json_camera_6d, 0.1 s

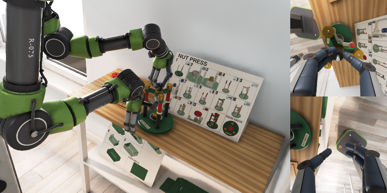R -45 111 1000, -7 84 54, -28 51 -81, 35, tips 0 -26 145, 12 25 146, -12 25 146. L 64 -52 1110, -8 84 54, 80 -27 53, 16, tips 0 18 145, 12 -15 146, -12 -17 146. Base. Camera 770, 7 -84 -55
{"right": {"position": [-0.045, 0.111, 1.000], "rotation": [0.957, 0.210, -0.200, -0.281, 0.507, -0.815], "gripper": 0.035, "thumb": [0.000, -0.026, 0.145], "index": [0.012, 0.025, 0.146], "middle": [-0.012, 0.025, 0.146]}, "left": {"position": [0.064, -0.052, 1.110], "rotation": [-0.588, -0.479, 0.652, 0.805, -0.269, 0.529], "gripper": 0.016, "thumb": [0.000, 0.018, 0.145], "index": [0.012, -0.015, 0.146], "middle": [-0.012, -0.017, 0.146]}, "base": [0.000, 0.000, 0.000]}

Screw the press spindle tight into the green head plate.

{"right": {"position": [-0.045, 0.111, 1.000], "rotation": [0.957, 0.209, -0.200, -0.281, 0.507, -0.815], "gripper": 0.035, "thumb": [0.000, -0.027, 0.145], "index": [0.012, 0.026, 0.146], "middle": [-0.012, 0.025, 0.146]}, "left": {"position": [0.064, -0.052, 1.109], "rotation": [-0.252, -0.544, 0.800, 0.966, -0.089, 0.244], "gripper": 0.001, "thumb": [0.000, 0.003, 0.139], "index": [0.012, -0.005, 0.142], "middle": [-0.012, -0.007, 0.142]}, "base": [0.000, 0.000, 0.000]}
